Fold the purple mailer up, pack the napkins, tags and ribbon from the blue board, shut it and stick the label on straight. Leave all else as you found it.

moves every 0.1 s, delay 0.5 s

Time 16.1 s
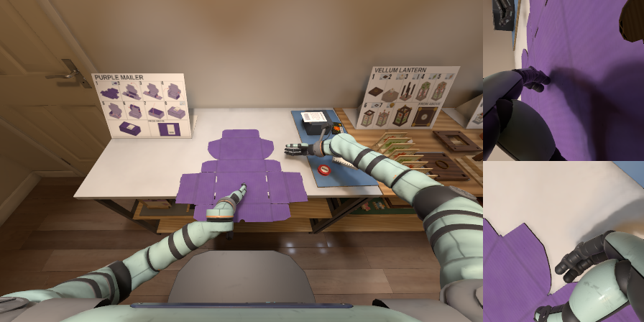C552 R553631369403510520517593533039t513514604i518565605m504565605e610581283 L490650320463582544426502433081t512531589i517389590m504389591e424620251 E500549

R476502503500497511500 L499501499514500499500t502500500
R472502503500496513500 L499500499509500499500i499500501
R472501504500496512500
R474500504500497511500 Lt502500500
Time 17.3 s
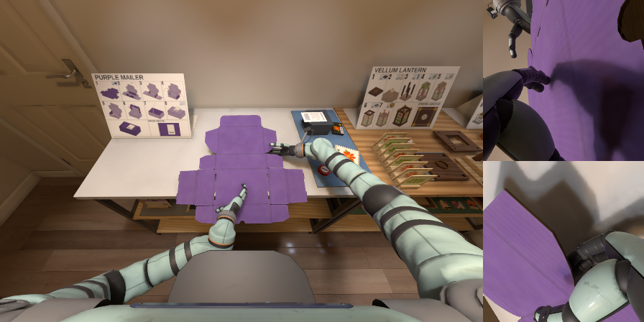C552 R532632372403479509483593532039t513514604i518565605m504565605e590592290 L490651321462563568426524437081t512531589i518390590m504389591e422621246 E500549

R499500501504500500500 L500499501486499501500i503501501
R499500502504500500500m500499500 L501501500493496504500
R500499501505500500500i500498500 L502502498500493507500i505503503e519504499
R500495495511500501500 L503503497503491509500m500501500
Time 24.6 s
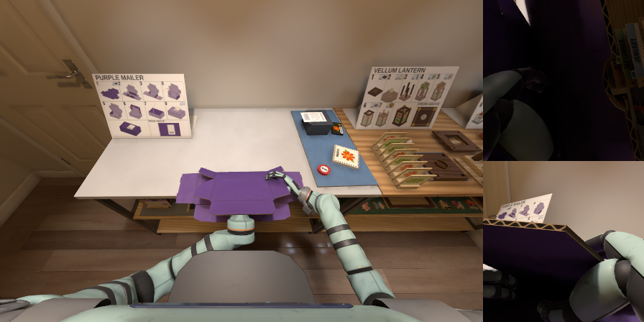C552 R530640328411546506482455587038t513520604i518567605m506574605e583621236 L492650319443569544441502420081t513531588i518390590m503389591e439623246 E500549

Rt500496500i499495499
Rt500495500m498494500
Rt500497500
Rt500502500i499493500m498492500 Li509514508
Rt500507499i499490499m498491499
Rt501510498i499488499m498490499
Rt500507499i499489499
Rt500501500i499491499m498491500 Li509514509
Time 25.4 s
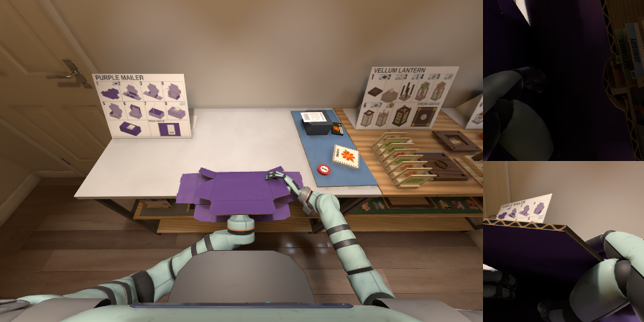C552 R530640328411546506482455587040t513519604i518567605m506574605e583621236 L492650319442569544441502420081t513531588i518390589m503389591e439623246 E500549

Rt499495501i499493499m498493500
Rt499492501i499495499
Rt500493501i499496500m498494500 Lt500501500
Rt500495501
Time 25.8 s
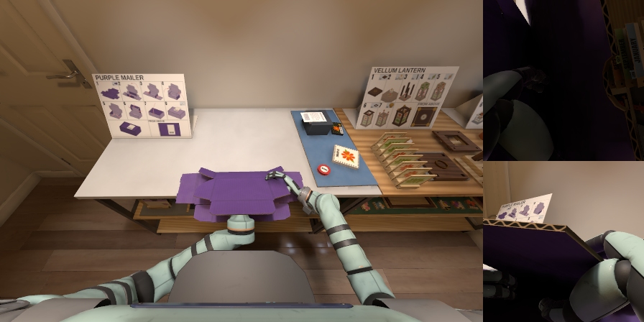C552 R530640328411546506482455588034t513523603i518567605m506574605e583621236 L492650319442569544441502420081t513531588i518390589m503389591e439623246 E500549

Rt500499500
Rt500503499i499492499m498492499
Rt501506499i499491499m498491500
Rt501506499i499490499
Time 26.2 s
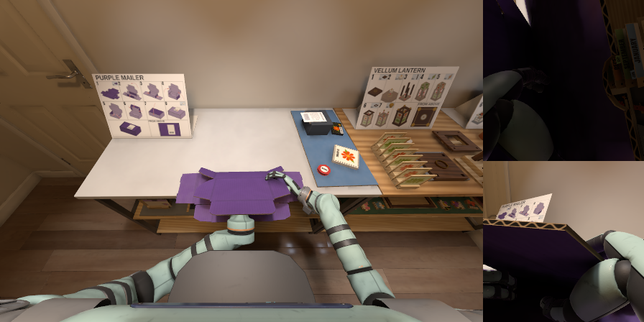C552 R530640328411546506482455588036t513521604i518567605m506574605e583621236 L492650319443569544441502420081t513531588i518390590m503389591e439623246 E500549

hold
Rt500501500i499492499
Rt499497500i499493499
Rt499495501i500494500m498493500 Li509514507
Rt499494501i500495500
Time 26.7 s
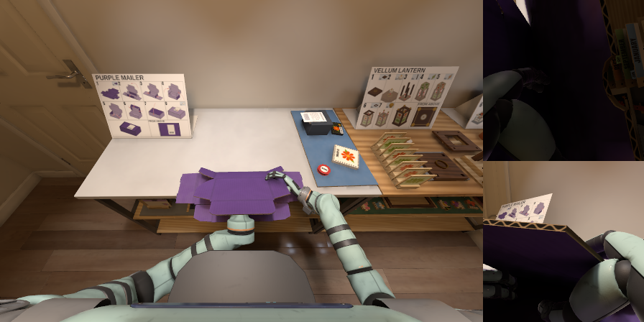C552 R530640328411546506482455588036t513522603i518567605m505574605e583621236 L492650319443569544441502420081t513531589i518390590m503389591e439623246 E500549

Rt500497501
Rt501500500i499494499
Ri499493499
Rt500503499
hold
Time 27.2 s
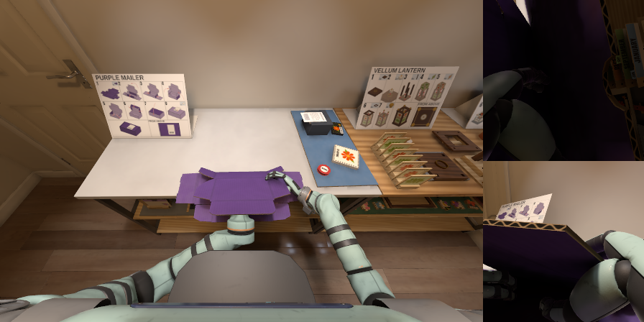C552 R530640328411546506482455587036t513522603i518567605m505574605e583621236 L492650319443569544441502420081t513531589i518390590m503389591e439623246 E500549

Ri499493499m498492499
hold
hold
Rm498492500
hold
Li509513508
Rt500499501
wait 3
Ri499494500m498493500
hold
Rt500499500i499495500
hold
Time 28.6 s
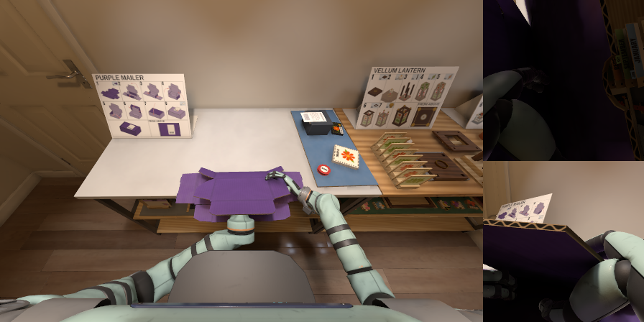C552 R530640328411546506482455588038t513521604i518567605m506574605e583621236 L492650319443569544441502420081t513531589i518390590m503389591e439623247 E500549

hold
hold
Rt500501500i499493500
Ri499493499
Rt500502499
Rm498492500
Rt501500500
hold
Rt501500500
Rt500501500
hold
hold
hold
Rt500499500
hold
hold
hold
hold
Rt500501500
hold
hold
hold
hold
Rt500499500 Li509514507
hold
hold
hold
hold
Rt500501500
Li509513508
hold
hold
hold
Rt500499500
hold
hold
hold
Rt500501500
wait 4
Rt500499500
R497504500i500495500m499494500
R498496505489499499500i500498500m499498500
R498486511481498499500i500501500m500501500
R498481515478498502500t500499500i500502500m500503500
R499480517478498504500t500498500i500504500m500504500
R500481517479498506500t500497500i500503500m500504500
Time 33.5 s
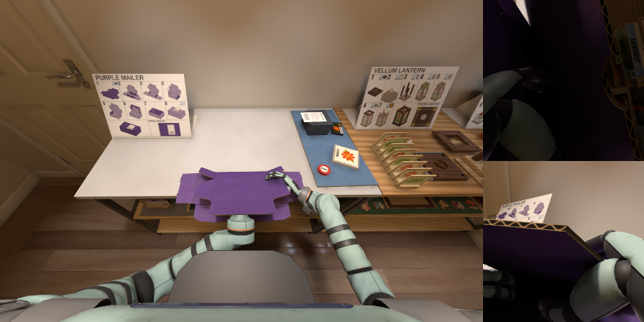C552 R530640328411546506482455588037t513521604i518567605m506574605e583621236 L492650319442569544441502420081t513531589i518390590m503389591e439623246 E500549

R500484517480498509500i500503500
R500487517481498510500i500502500m501500500
R500489518482499510500m500497500 L496503500497500503500
R500490522483501511500m500496500 L491498504493506500500
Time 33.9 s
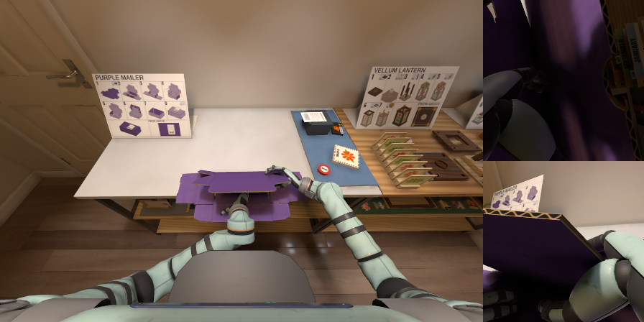C552 R529633333410543489480482596039t513520604i518568605m505575605e595616246 L492650319443569544440502420081t513531589i518390590m503389591e438623246 E500549

R501491525485503511500t500498500i500499500m499495500 L485493508488512497500
R507495523496507505500t500493501m499496500 L483493510485516496500i506512507
R517500519509511498500t500492501m499496500 L484496511484518494500i505509505e466489523
R531502512514512493500t500493501i499499500m499498500 L485498512484519493500i504507504
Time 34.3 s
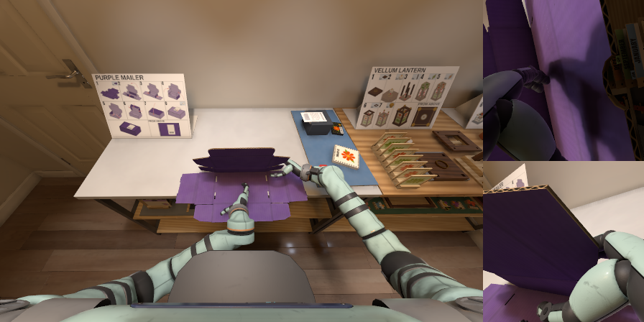C552 R530627339406527477478506597044t513518604i518572605m506577605e597612256 L492650319443569544440502420081t513531589i518390590m503389591e438623246 E500549

R541503507513510491500t500495500 L487500512484519493500i503504502
R541511512509503489500 L488501513484519493500i502502501
R533519522505495487500 L489502514484519493500i500501500
R511524530502489488500 L489503515485518493500i499499499
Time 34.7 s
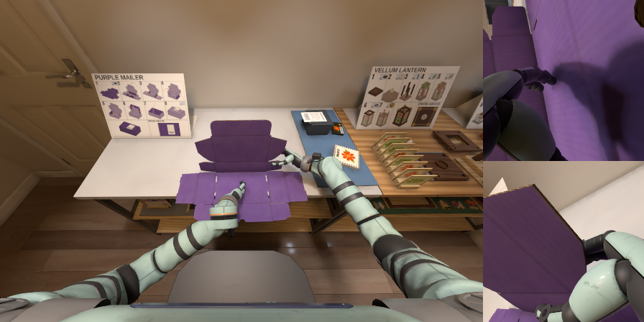C552 R533624350403513482484515597044t513515604i518571605m505572605e596609264 L488648322457580543425495434081t513531589i523396594m504389591e430622249 E500549

R488524532501486490500 L489503516485518493500i498498499
R484514520501490493500 L490503516484519492500i497497499
L492503514485518492500i497497498
L496506508491511494500i497498498
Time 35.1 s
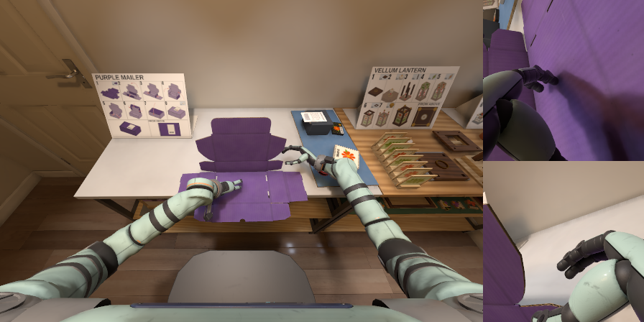C552 R549629357405529493493500600049t513509604i518571605m504571605e597609262 L484648328479592532409493460081t513532589i525397594m504389591e414614262 E500549

L499509502i496498498
L500507499i497498498
L499506499t500499500i496498498
Li497498499
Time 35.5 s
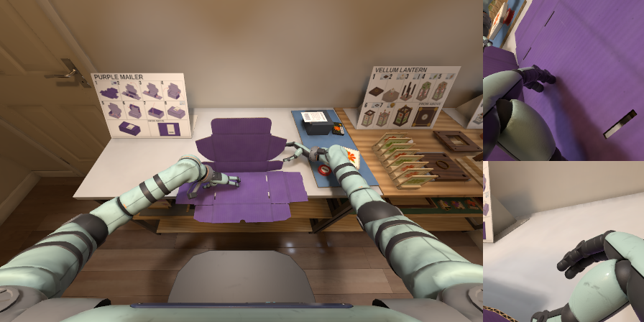C553 R548638366411540479477500597050t513508604i517570605m504571605e589600282 L481650333499599511400500492081t513532589i522393592m504389591e408600277 E500549

hold
R499499500 Lt501499501
Lt501499501m500502502
R504494494500503501500t500505500i500495500m499495500 L500502497502497502500t502499501
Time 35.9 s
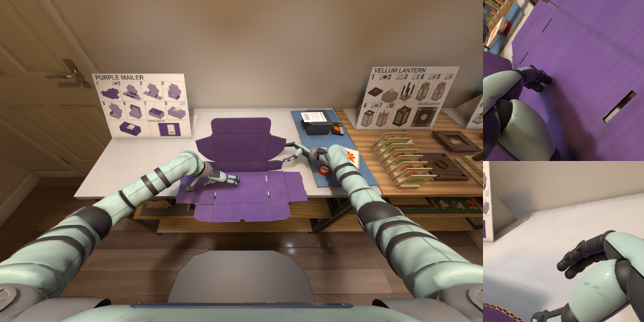C552 R548638366411541480478500597050t513508604i517570605m504571605e589601284 L481652335501600509400502495081t512532588i519390590m503388590e408600280 E500549

R513485484499509505500 L501495491507490505500e494507487
R511477476499513508500m500495500 L502491486511485507500t501499502i500501501e494511480
R495475472499512511500t500506500i500496500m500498500 L505491484514482508500t500500501i501501501m500502502e500516477
R479478475498507512500t500501500i500499500m500499500 L508493484515481508500t499500500m499500500e510521475
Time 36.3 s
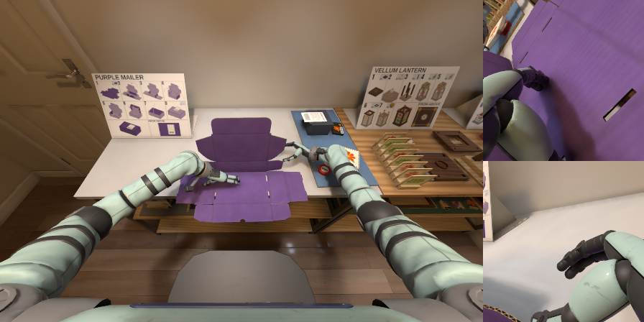C552 R548638366411541480478500597050t513508604i517570605m504571605e589600283 L481652335501600509400502496081t513532588i517389589m504388590e408600279 E500549

R467485483494500511500t500504500i500497500m500498500 L508495485515481508500t499501499
R461492492491495510500t500499500i500501500m500499500 L508497486515481509500m500499499
R459496496490492509500 L509499487516480509500
R467497497492492507500m500501500 L511499487516480509500
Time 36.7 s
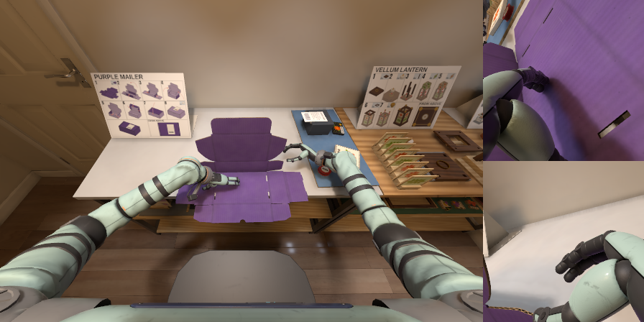C553 R549629358405531494493500600040t513513604i517565605m504566605e597608265 L481649330489597522403494476081t514530590i517390590m504390591e406605271 E500549

R485498498 L512499487515481509500
R496498493498497500500 L513500487515481509500
R499498481495494499500 L513501487516481509500
R499499474498493497500 L512503489513485508500
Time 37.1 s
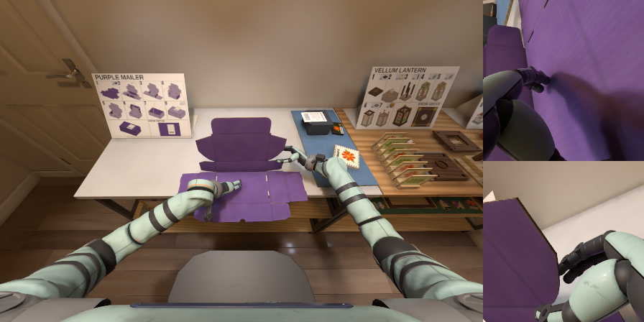C552 R536625353402517488490509599037t513515604i517564605m503564605e596610263 L484648326471589535413491451081t513531589i517390590m503389591e413613263 E500549

R499502476507496493500 L509508493507492504500
R499504480514498491500 L504510496
R498506482516499490500m500499500 Li501500500
R498508483517500491500
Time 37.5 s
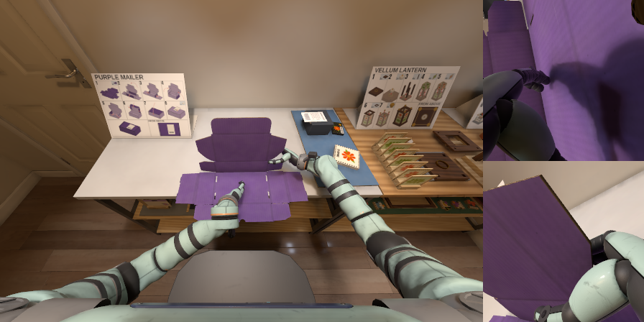C552 R529625349403512478480518596039t513514604i517565605m503566605e594610265 L489648320446573542436496423081t513531589i517390590m504389591e434623248 E500549

R499509484517501492500 L499501500499501501500i504501501
R499510484517502492500 Li505502501
R499512484517502493500m500498500 Lt501500500
R499514484518502495500 Li506502501
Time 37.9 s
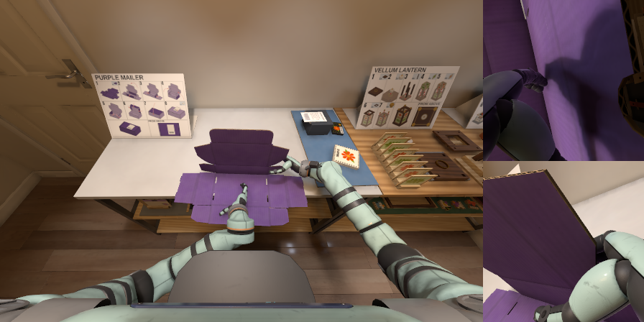C552 R529627340407528478478504597039t513514604i517565605m503566605e597611258 L491651319441569542442500419081t512531589i513389589m503389591e438623246 E500549

R499516484518502498500
R499516486516501499500 Li507502502
R499514489511500500500
R499510493506500500500m499497499 Li508502503
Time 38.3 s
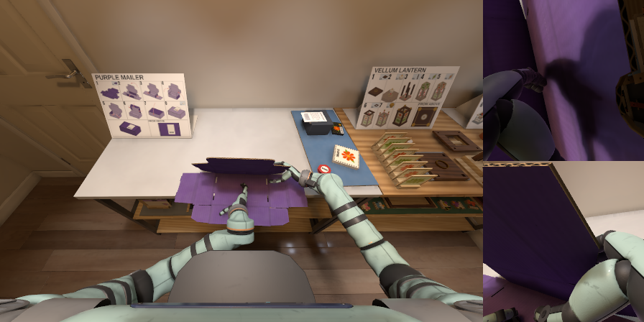C552 R529633334411544490480480596039t513514604i517565605m504566605e594616247 L491651319441569543441500419081t512531589i513389588m503389591e438623247 E500549

R499506496502500500500 Lt501499501i508503503
Rm498493499 Li509503503
Ri500499500m498492499 Li510503503
Rm498491499
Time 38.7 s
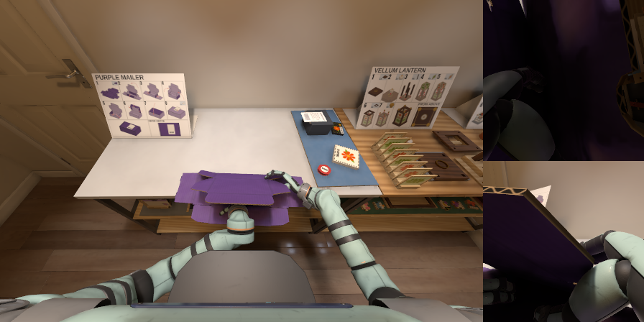C552 R529640328412546503481458589040t513514604i517565605m504568606e585621237 L491651319441569543441500419081t513531588i514389588m503389591e438623247 E500549

Rm498490499 Li510504503
Rm498489499 Li511504503
Rm498488498
Ri501499500 Li512504504
Ri500499500m498487498
Li512505504
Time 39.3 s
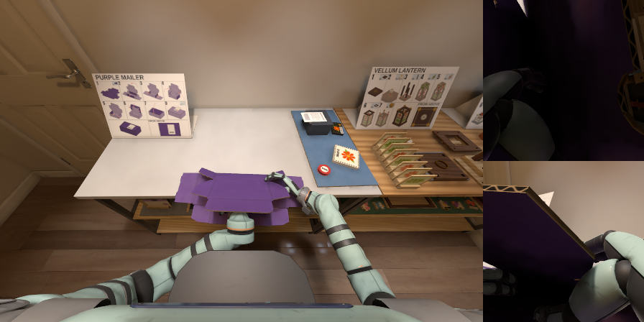C552 R529641328411546505481455588041t513514604i518566605m504570605e584621236 L491651319441569543442501419081t513531589i515389589m503389591e438623247 E500549

Rm499486497
Rm499486497 Li512505503
Rm499485497
Li513506503
Rm499484497
hold
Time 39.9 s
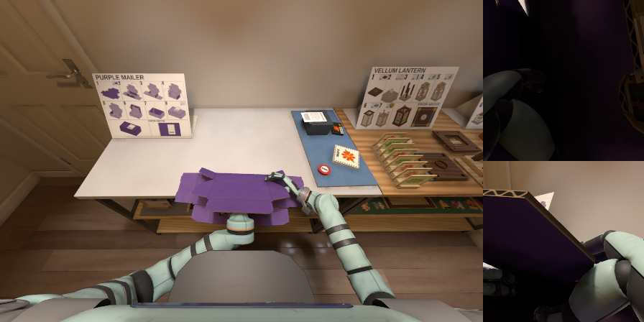C552 R529641328411546505481455587040t513514604i518565605m503569606e584621236 L491650319441569543442502419081t513531589i516389590m504389591e438623247 E500549

Rm499483496
Lt500501500
Rm499483496 Lt500501500
Rm500482495 Lt500501500i513506504
Lt499500500
hold
Rm499481495 Lt500499500i513506504
Lt499499500
Li513507504
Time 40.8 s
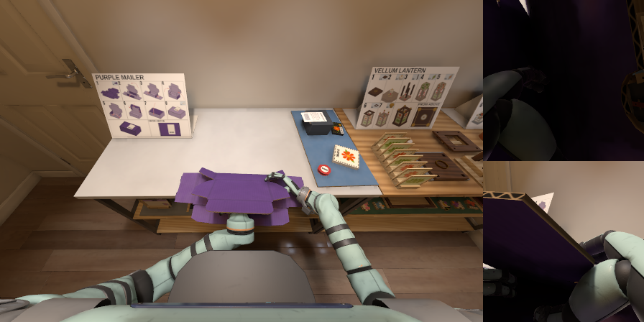C552 R529640328411546505482455587040t513514604i518565605m503568606e584621236 L491650319441569543442502419081t513532589i517390589m504389591e438623247 E500549

Rm500481494 Lt500500499
Lt501500500
Rm500480494
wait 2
Rm499480494
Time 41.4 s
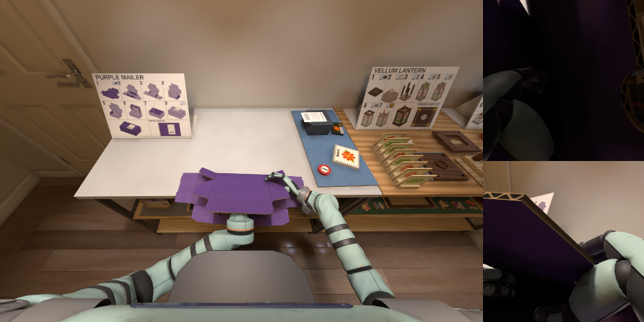C552 R529641328411546505482455587039t513514604i518565605m504567605e583621236 L491650319442569544442502419081t512531589i518390590m504389591e438623247 E500549

hold
Rt499499500
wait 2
Rm500480493
hold
Rm500479493
L500504499
R500503498t501500500
hold
Li513507504
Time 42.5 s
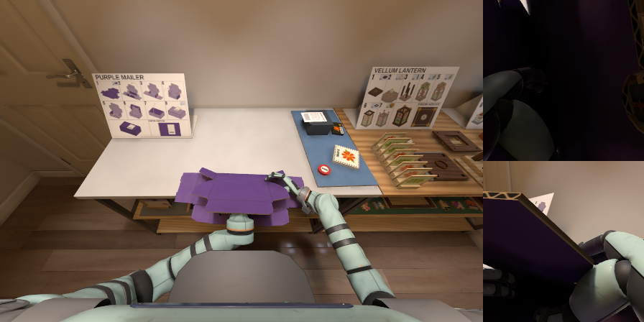C552 R529640328411546505482455587040t512513604i518565605m503566605e584621236 L491650319442569544442502419081t512531589i518390590m504389591e438623247 E500549

hold
Rt500501500
Lt501501500
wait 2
Lt499500500
Rm500479493
hold
Lt501500499i513506504
Lt501500500
